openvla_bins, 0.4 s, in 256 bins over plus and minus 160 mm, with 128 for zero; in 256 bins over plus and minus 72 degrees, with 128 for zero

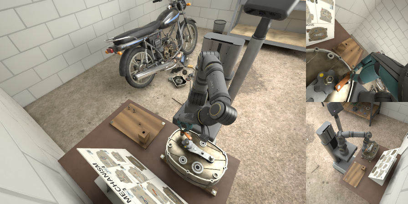R 132 117 636, 2 66 76, -78 -46 42, 2, tips 12 29 104, 13 50 105, 5 38 53. Base. Camera 695, -6 -68 -73

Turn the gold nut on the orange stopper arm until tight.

128 128 128 128 129 129 23 128 122 129 127 135 130 128 128 128 128 128 128
